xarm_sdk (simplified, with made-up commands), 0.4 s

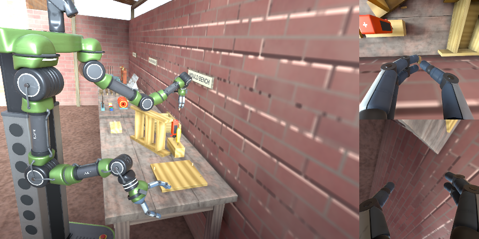R 556 -218 114, 81 30 -50, 17 69 70, 104, tips 0 -61 145, 12 60 147, -12 60 147. L 567 666 294, -1 1 -100, -27 96 1, 1, tips 0 10 145, 12 -9 147, -12 -7 147. Base. Camera 626 -1017 745, -3 95 -31, 99 6 8
right.set_servo_cartesian([555.8, -218.3, 114.4, 125.3, 30.7, 130.2])
right.set_gripper_position(700)
right.move_thumb(0.0, -61.1, 145.4)
right.move_index(11.5, 59.9, 146.9)
right.move_middle(-11.5, 59.7, 146.6)
left.set_servo_cartesian([567.1, 665.8, 293.6, 179.3, -0.2, -164.2])
left.set_gripper_position(7)
left.move_thumb(0.0, 9.9, 145.2)
left.move_index(11.5, -9.0, 146.9)
left.move_middle(-11.5, -7.4, 146.5)
base.move(0.0, 0.0, 0.0)

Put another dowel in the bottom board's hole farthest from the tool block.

right.set_servo_cartesian([555.6, -218.2, 114.6, 125.2, 30.7, 130.2])
right.set_gripper_position(702)
right.move_thumb(0.0, -60.5, 145.9)
right.move_index(11.5, 60.2, 146.9)
right.move_middle(-11.5, 60.0, 146.5)
left.set_servo_cartesian([599.1, 552.8, 281.8, 179.6, -0.4, -174.2])
left.set_gripper_position(2)
left.move_thumb(0.0, 8.8, 145.1)
left.move_index(11.5, -7.1, 146.3)
left.move_middle(-11.5, -7.3, 146.6)
base.move(0.0, -0.1, 0.0)
